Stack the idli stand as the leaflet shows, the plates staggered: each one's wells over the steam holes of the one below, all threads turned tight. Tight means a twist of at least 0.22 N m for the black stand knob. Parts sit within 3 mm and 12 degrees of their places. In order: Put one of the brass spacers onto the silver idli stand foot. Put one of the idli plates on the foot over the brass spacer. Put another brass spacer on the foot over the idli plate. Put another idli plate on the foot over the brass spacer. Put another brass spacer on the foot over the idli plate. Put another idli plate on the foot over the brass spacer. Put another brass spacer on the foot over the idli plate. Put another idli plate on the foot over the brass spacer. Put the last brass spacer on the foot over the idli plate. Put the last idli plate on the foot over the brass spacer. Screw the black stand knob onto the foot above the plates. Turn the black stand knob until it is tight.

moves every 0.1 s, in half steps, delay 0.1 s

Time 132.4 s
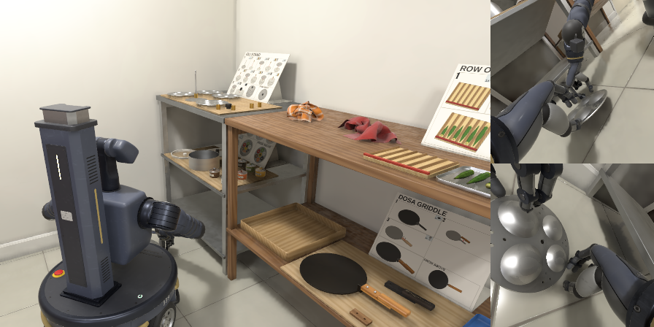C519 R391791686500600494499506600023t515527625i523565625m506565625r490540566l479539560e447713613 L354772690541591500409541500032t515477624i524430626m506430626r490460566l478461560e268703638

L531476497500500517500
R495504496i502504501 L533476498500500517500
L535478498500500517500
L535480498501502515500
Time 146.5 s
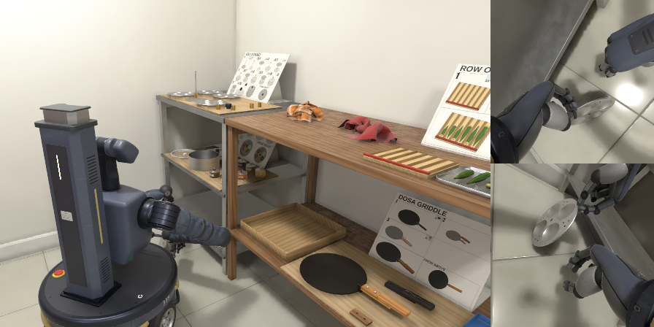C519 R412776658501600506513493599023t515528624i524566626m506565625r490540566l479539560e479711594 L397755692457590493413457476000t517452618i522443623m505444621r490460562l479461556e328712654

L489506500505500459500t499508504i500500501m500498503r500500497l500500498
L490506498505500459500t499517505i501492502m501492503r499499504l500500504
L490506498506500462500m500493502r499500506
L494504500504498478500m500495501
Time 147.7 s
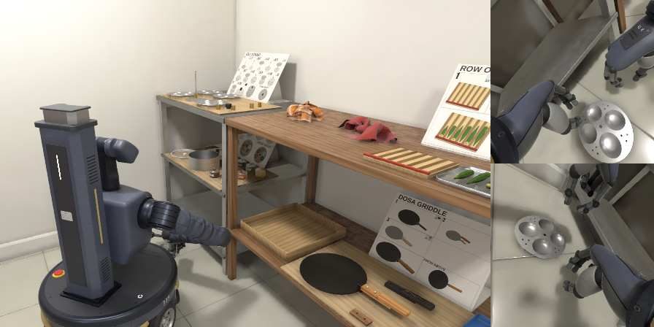C519 R412776658501600506513493599023t515528624i524566626m506565625r490540566l479539560e479711594 L395757692503600500403503475021t515471624i524435626m506435625r490460566l479461559e307723643

L494506500505500476500
L496504500503500480500
L497502501502498488500
hold
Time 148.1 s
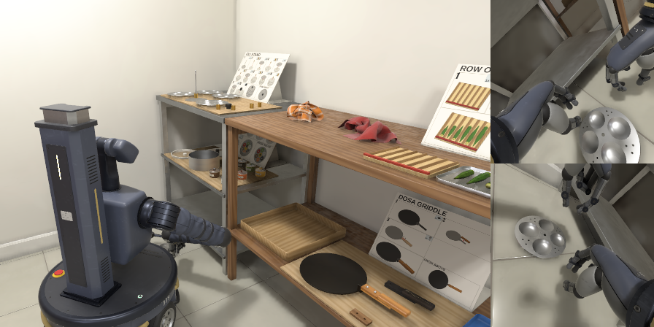C519 R412776658501600506513493599023t515528624i524566626m506565625r490540566l479539560e479711594 L395758692521598503405521476021t515471624i524435626m506435625r490460566l479461559e302727637

L500500500500500500500
hold
hold
Re495522481
Re488542463
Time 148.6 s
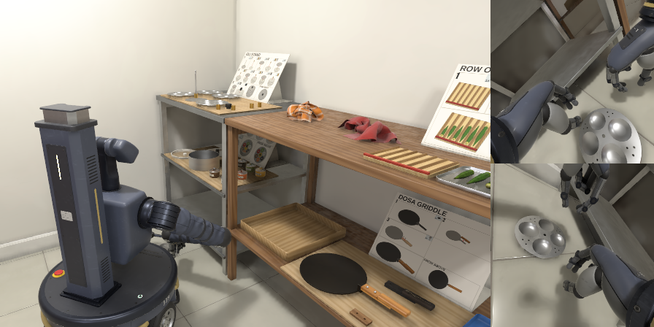C519 R412776658501600506513493599023t515528624i524566626m506565625r490540566l479539560e479711594 L395758692522598503406522475021t515471624i524435626m506435625r490460566l479461559e301727636

Re482548457
Re479546455
Re474546456
R500500500e472546457
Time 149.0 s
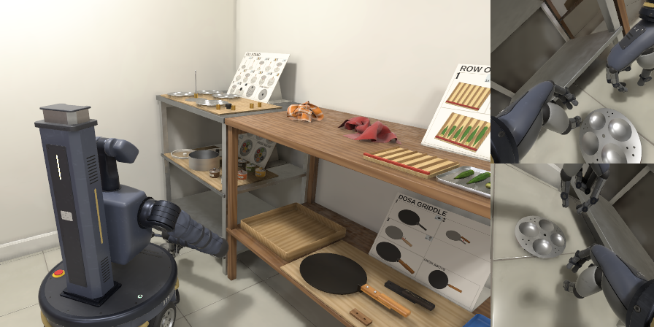C519 R412776658501600506513494599023t515528624i524566626m506565625r490540566l479539560e475721585 L395758692522598503406522475021t515471624i524435626m506435625r490460566l479461559e301727636

Re469542458
Re477528472
hold
hold
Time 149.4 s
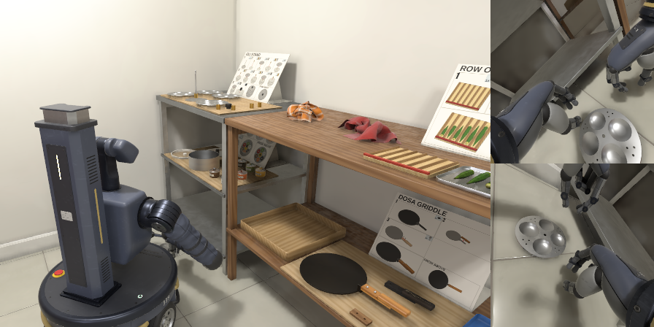C519 R412776658501600506513494599023t515528624i524566626m506565625r490540566l479539560e469729577 L395758692522598503406522475021t515471624i524435626m506435625r490460566l479461559e301727636

hold
R493488491492494505500 L502508505500500506500t500504500i500496500m500496500
R486476482481486510500 L502518511499502515500
R476460474468474516500 L503532520499502525500
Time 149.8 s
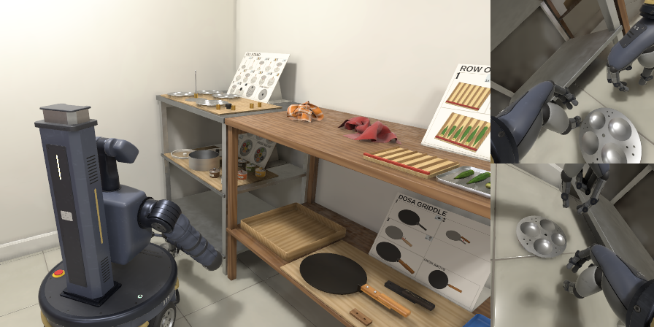C519 R411775658499600504511496599023t515528624i524566626m506565625r490540566l479539560e470729577 L395759692520598503405520475023t515472624i524434626m506434625r490460566l479461559e302727637

R467446464459464518500 L504544529500502534500
R458436458455452517500m500501500 L506556534499502542500
R454436459454442512500 L506562539499500547500
R452440462462434505500 L505556536500500545500
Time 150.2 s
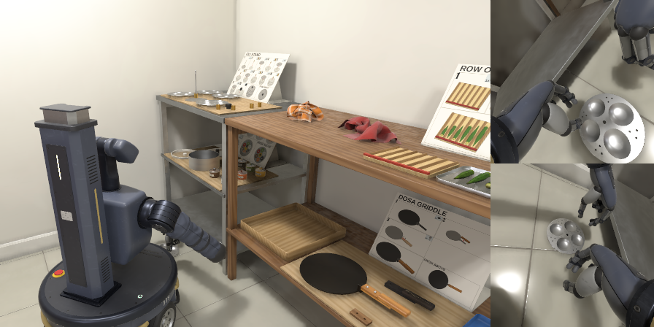C519 R404764649491596475484524596023t515528624i524566626m506565625r490540566l479539560e473722585 L395769698495600502403496477029t515475624i524431626m506431625r490460566l479461559e312723644

R451446466471430502500 L503548531502500539500
R455454472484430498500 L502536522502500529500
R459462478494428498500 L503524514502500518500
R464470482503430499500 L502510507501500509500
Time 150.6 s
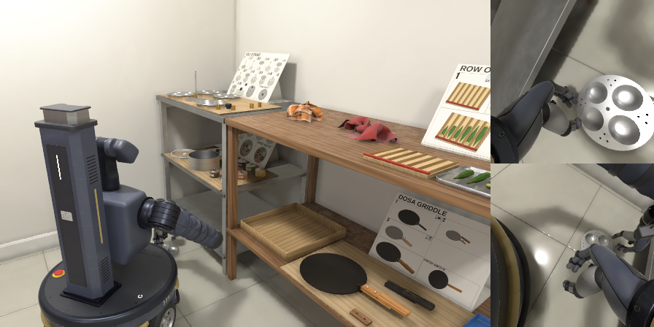C519 R394752641509589454440542569023t515528624i524566626m506566625r490540566l479539560e468715600 L394779705467594501408468477029t515475624i524431626m506431625r490460566l479461559e329717650

R469476486509434504500
R473482492515436510500
R478488496518436514500
R482492497519438518500
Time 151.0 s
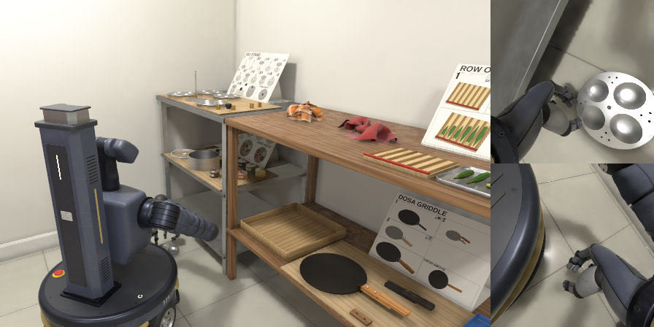C519 R388746638528592471413536532023t515528624i524566626m506566625r490540566l479539560e463711607 L394781706463593501410464477029t515475624i524431626m506431625r490460566l479461559e332716651

R485494501519440524500
R490498505515438527500
R492500505513438527500
R493504508511436526500
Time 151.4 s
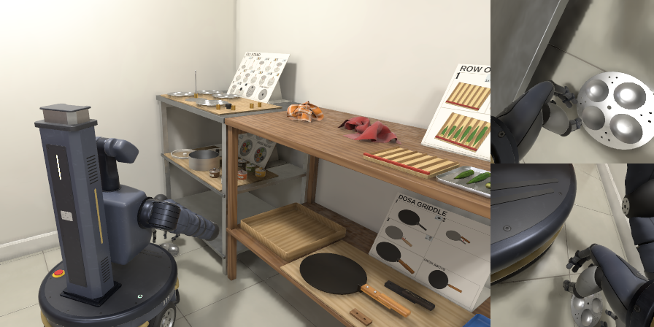C519 R384745639519598496402519490023t515528624i524566626m506566625r490540566l479539560e464711607 L394781706463593502410464476029t515475624i524431626m506431625r490460566l479461559e331716651

R496508511508434523500
R499514515508432518500
R502520518508430514500
R507528522512432507500
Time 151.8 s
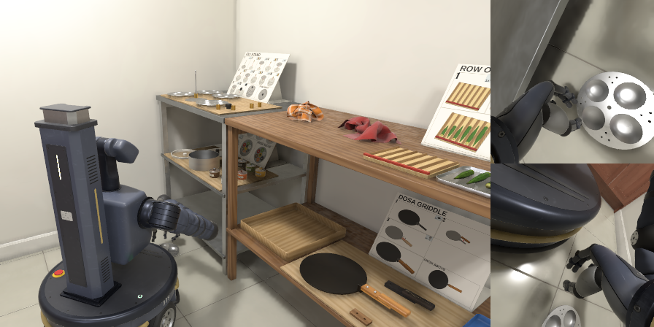C519 R382747642501600509417505445023t515528624i524566626m506566625r490540566l479539560e462710608 L394781706463593502410464476029t515475624i524431626m506431625r490460566l479461559e331716650

R510532525518434503500
R514540525525436497500
R520548527533442493500
R525556529539450494500
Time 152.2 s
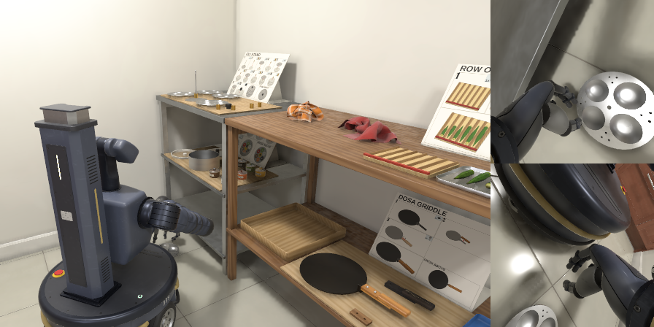C519 R384755648492598520454514412023t515528624i524566626m506566625r490540566l479539560e457708613 L394781706463593502410464476029t515475624i524431626m506431625r490460566l479461559e331716650

R532560529545458494500
R534562528553466495500
R535566526556470498500
R535564526555474502500
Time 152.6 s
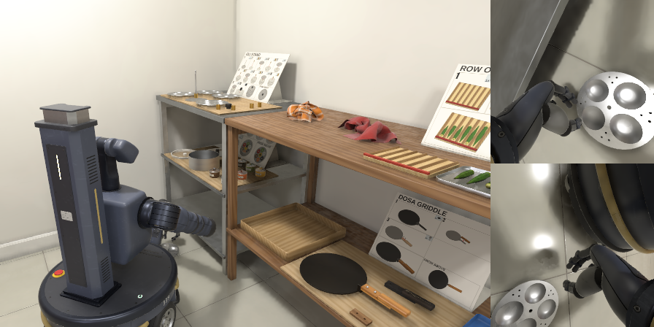C519 R391768655486586548485546413023t515528624i524566626m506566625r490540566l479539560e461709610 L394781706463593501410464476029t515475624i524431626m506431625r490460566l479461559e331716650

R533560526552478505500
R525546518538482506500
R517528511526488506500
R510514506514494503500
